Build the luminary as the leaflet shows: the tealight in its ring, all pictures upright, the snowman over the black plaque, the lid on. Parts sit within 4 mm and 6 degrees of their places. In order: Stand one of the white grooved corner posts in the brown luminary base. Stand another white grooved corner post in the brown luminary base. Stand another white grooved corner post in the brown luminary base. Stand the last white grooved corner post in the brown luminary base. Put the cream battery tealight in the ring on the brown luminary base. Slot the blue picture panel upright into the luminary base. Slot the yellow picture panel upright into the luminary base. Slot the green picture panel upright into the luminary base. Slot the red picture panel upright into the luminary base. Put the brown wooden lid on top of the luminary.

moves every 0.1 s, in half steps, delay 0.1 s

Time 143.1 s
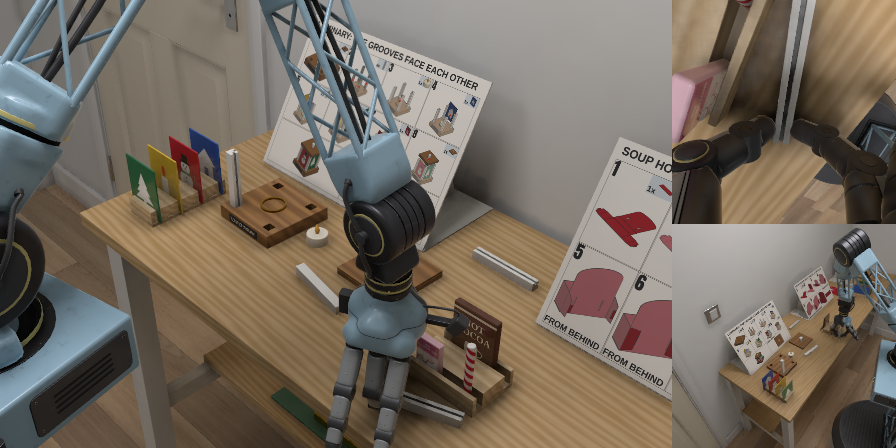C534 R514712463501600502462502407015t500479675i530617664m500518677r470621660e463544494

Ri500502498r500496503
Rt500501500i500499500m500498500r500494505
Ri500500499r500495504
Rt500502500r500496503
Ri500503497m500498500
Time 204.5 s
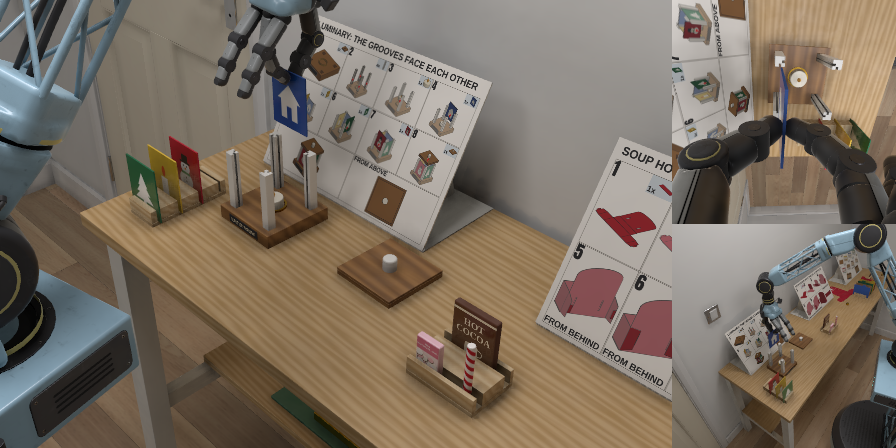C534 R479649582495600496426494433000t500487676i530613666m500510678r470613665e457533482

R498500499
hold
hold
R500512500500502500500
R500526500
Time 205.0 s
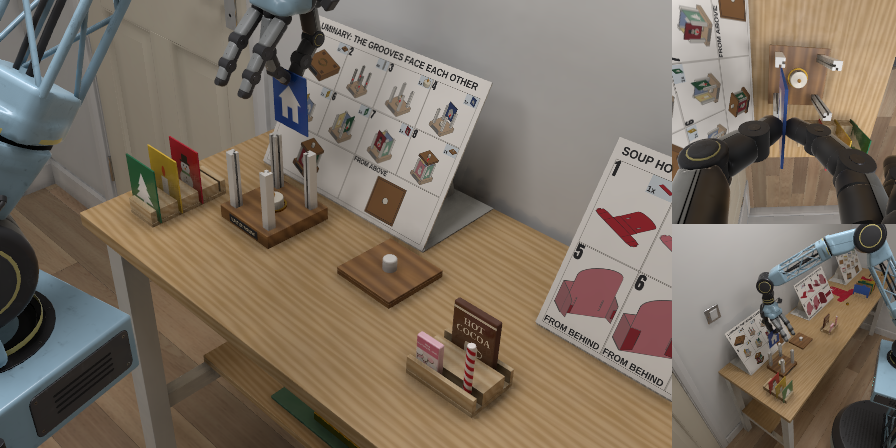C534 R479650582496600496426494433000t500487676i530613666m500510678r470613665e457533482

R500530500
R500526500
R500520500
R500518500
R502512501
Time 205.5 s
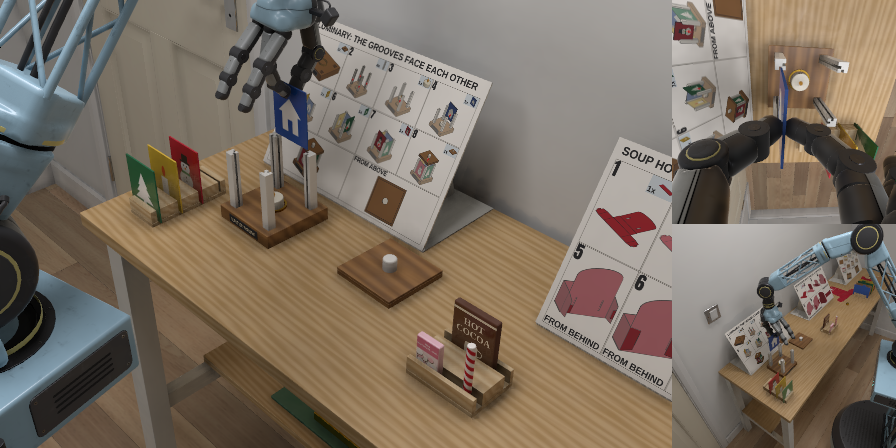C534 R479657582496600496425494434000t500487676i530613666m500510678r470613665e459535484

R501510498
R501510498
R498512499
R500508500
hold
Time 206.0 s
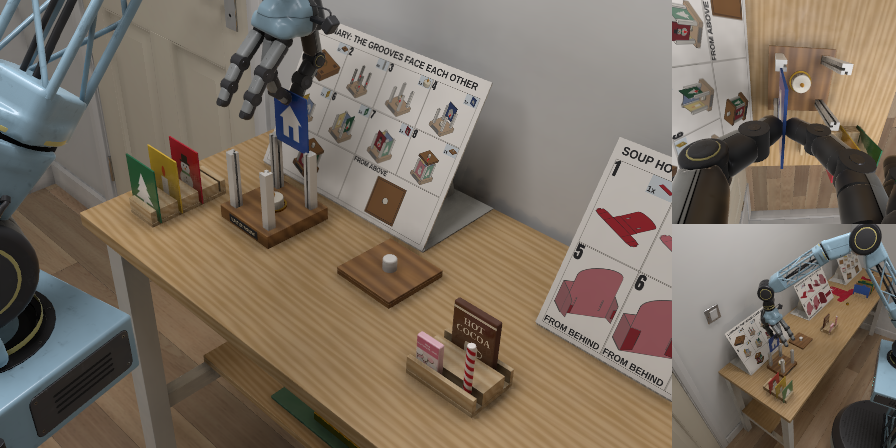C534 R479659582496600496425494434000t500487676i530613666m500510678r470613665e459536484

hold
hold
R500520500
R500542500
R500564500
R499570502
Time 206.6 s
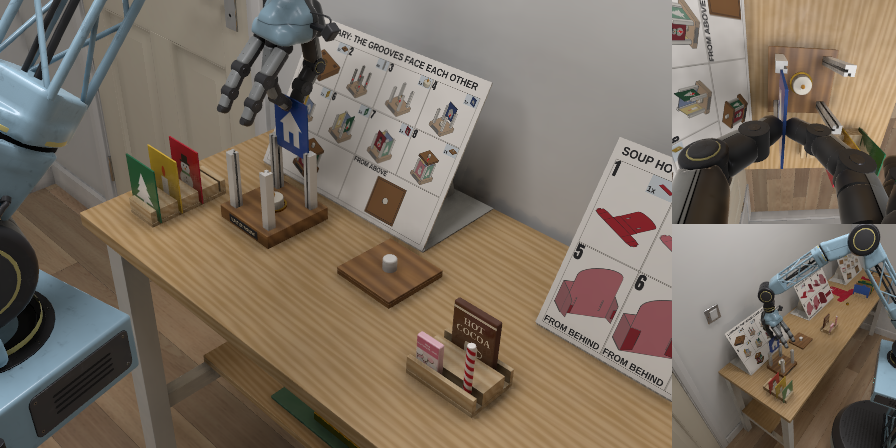C534 R479665582495600496425494434000t500487676i530613666m500510678r470613665e462539487

R497572501
R497570501
R500554500
R500538500
R500526500
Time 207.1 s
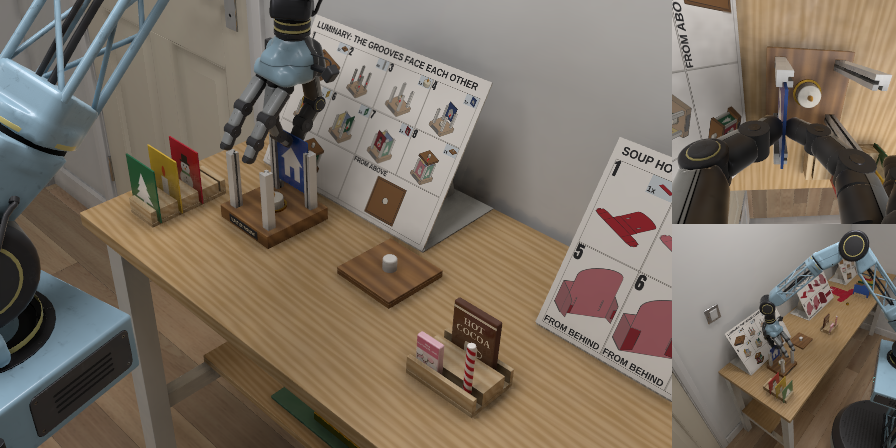C534 R479680582495600495425494434000t500487676i530613666m500510678r470613665e465544492

R498522499
R500512500
hold
Rm500496499r500500501
hold
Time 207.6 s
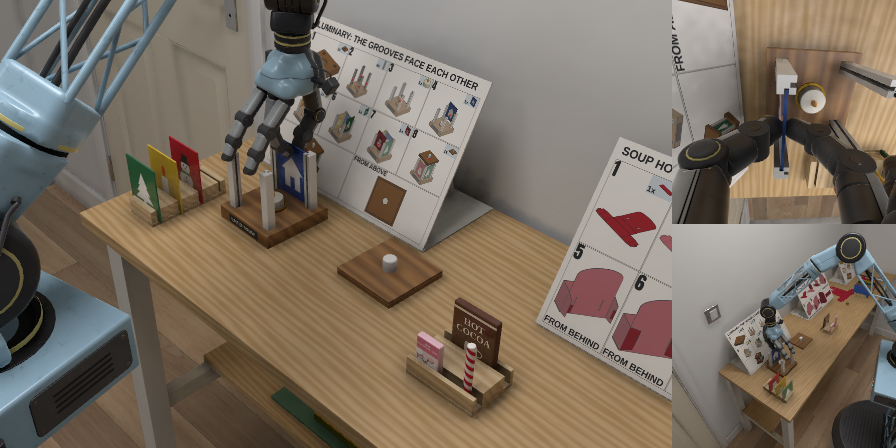C534 R479684582496600496425494434000t500487676i530613666m500510678r470613665e466546493

hold
R500502500t500502499m500498499r500499500
Rt500501500m500500499r500500499
Rt500499500m500501500
Rr500501499
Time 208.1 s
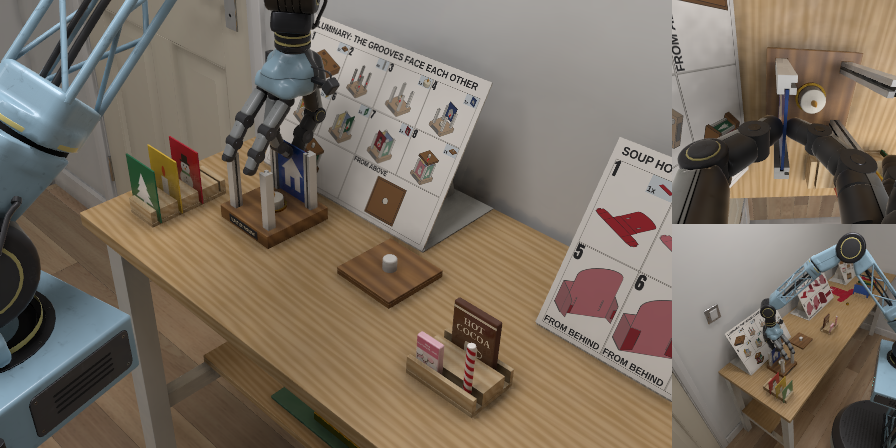C534 R479685582496600496425494434001t500487676i530613666m500511678r470613665e467546493

R500498500t500498500m500501500
Rt500498500m500501500
R500496500t500495500i500501500m500505500r500501500
R500492500t500495500i500506496m500506500r500506496
R500476500i500508494r500508494
R496454500503500499500i500507494r500508494
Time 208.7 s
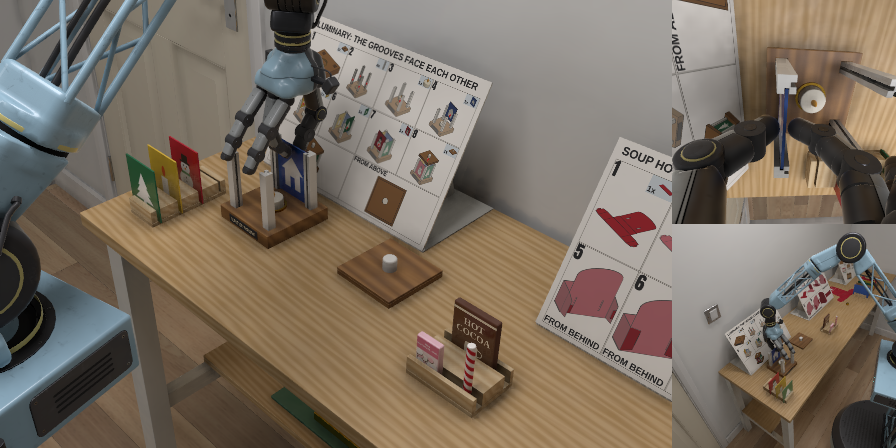C534 R479684582496600496425494434009t500483676i530616664m500515678r470616664e466546493

R480434498513500494500i500506495
R458430496524500487500r500503497
R430454496536500482500i500502498e429424435
R411488496543500479500r500501499e429434444
R394512498540498484500e424448467
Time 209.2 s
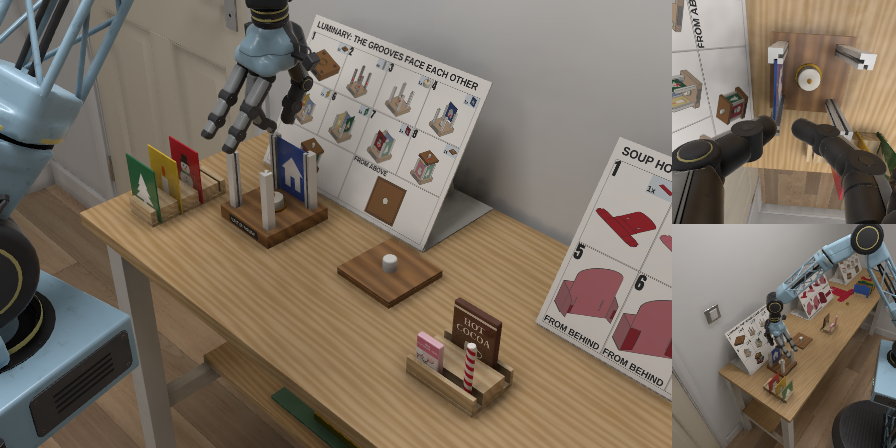C534 R469671582505599515426514435014t500481676i530624658m500518678r470621661e452530480

R377516499530496492500i500501499r500503497e423462492
R365516504509496501500r500504496e444482516
R366518506486498508500e479506536
R374516509467498513500
R383516509456498516500
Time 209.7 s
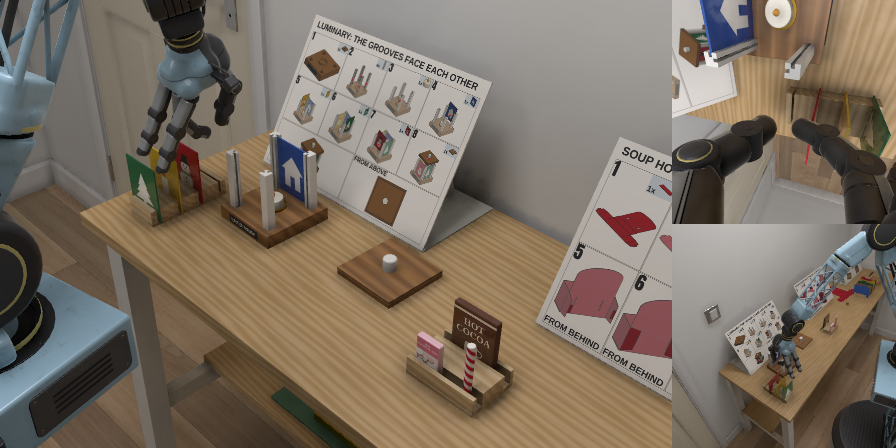C534 R439674583508597524427522435014t500481676i530624657m500518678r470621660e441527485

R409520509459498515500
R445530507472500509500
R476530502485500505500
hold
hold
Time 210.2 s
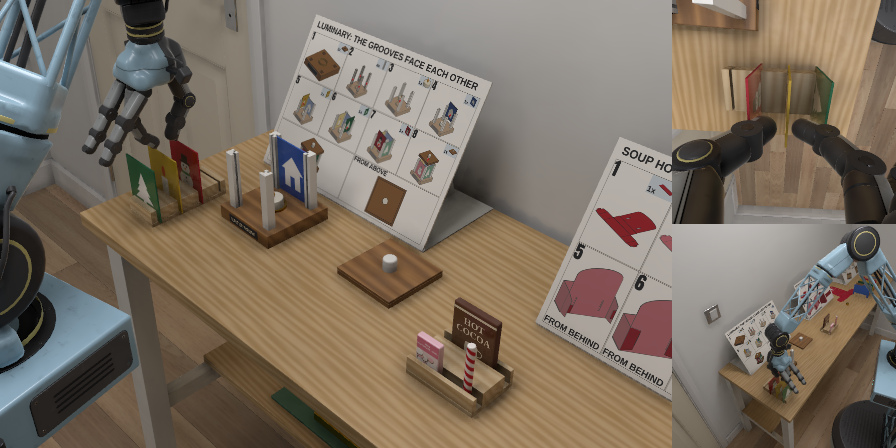C534 R422680584501600501427501432014t500481676i530625657m500518678r470621660e445536497

hold
hold
R499520502
R499540502
R500548500
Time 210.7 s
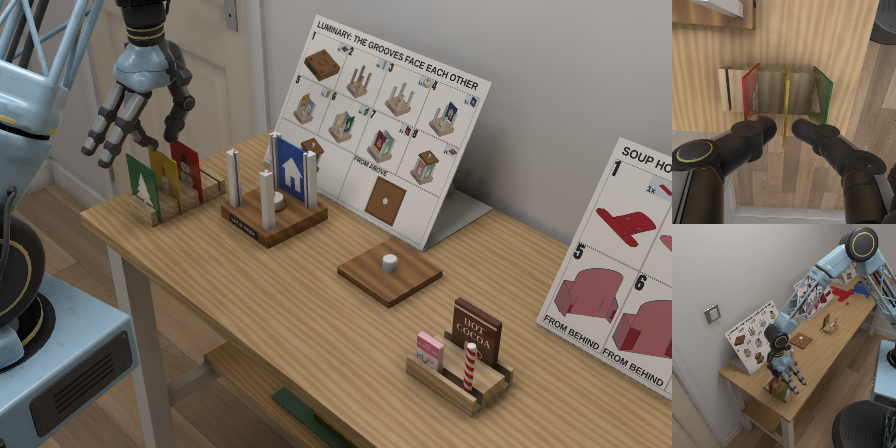C534 R422682584500600500427500432014t500481676i530625657m500518678r470621660e446538500

R500536500
R498520499
R500508500
hold
hold
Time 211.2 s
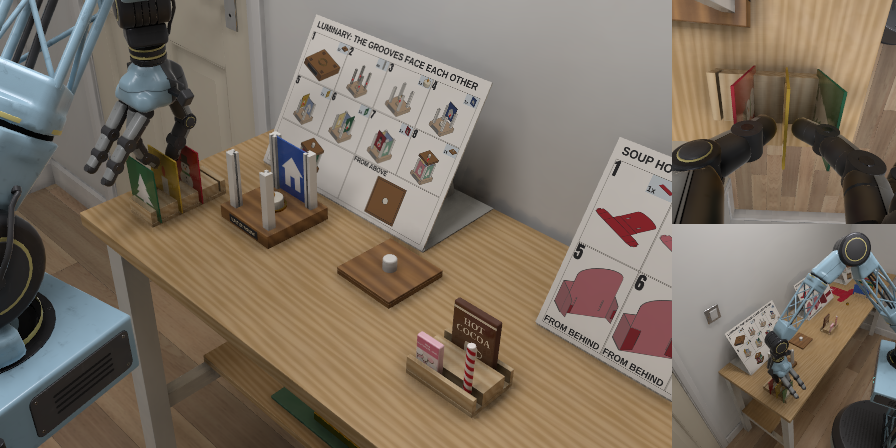C534 R422689584500600500427500432014t500481676i530625657m500518678r470621660e447540503

hold
Rt500504500m500496500r500504497
Rt500506500m500494500
R500498500m500494500
Rt500506500m500494500
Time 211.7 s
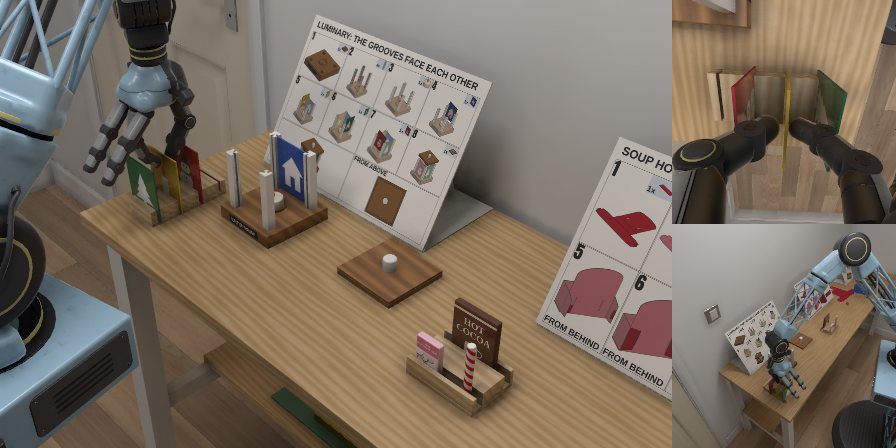C534 R422689584500600500427500432005t500485676i530625657m500513679r470624657e447540503

Rt500506500m500494500
Rt500502499m500497498
Rt500502498i500496504m500495497r500496504
Ri500493506r500494505
Rt500502499i500493506m500496498r500494505
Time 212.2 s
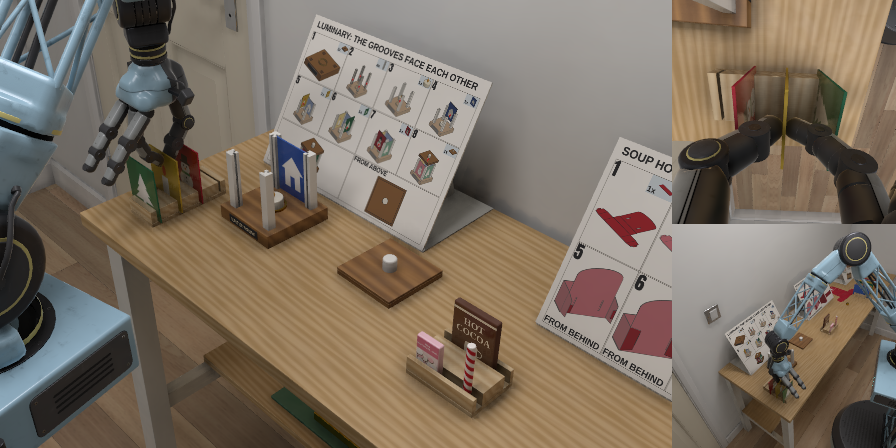C534 R422689584500600500427500432000t500487676i530622660m500510678r470622660e447540503

Ri500496503r500496503
Ri500496503r500495503
Rr500495504
Ri500496503
hold
hold
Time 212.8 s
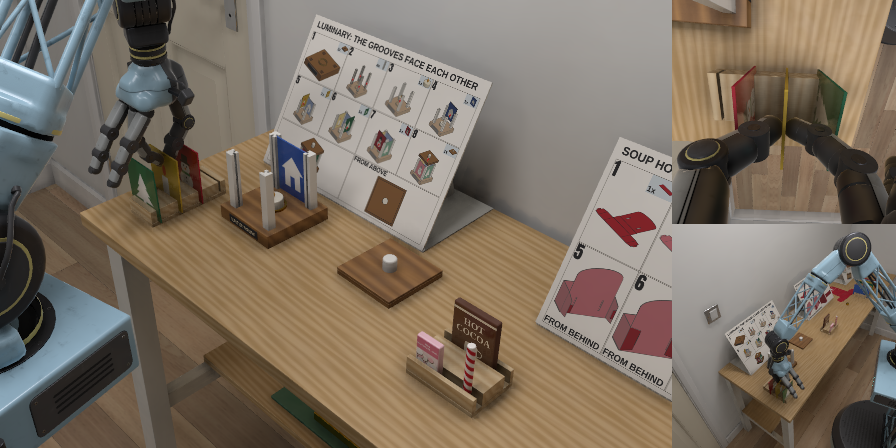C534 R422689584500600500427500432000t500487676i530614666m500510678r470614666e447540503

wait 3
R500490500
R500474500
R500454500
R501442498
R500442500
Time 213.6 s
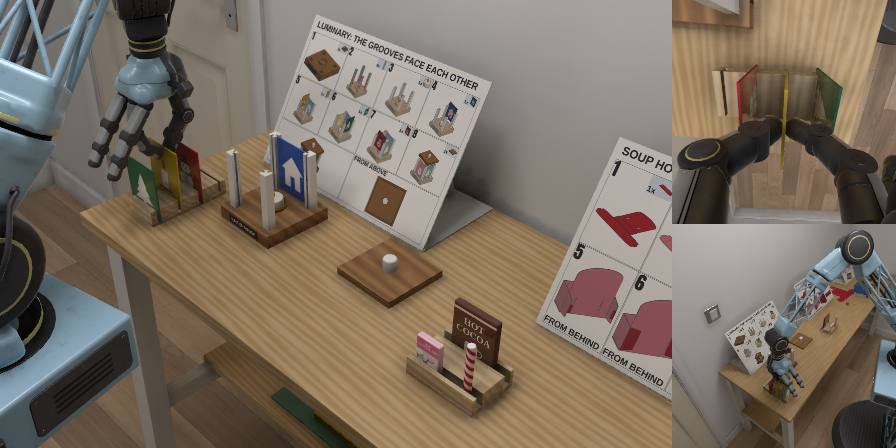C534 R422683584500600500427500432000t500487676i530613666m500510678r470614666e445537498

R501450498
R498468499
R500486500
hold
hold
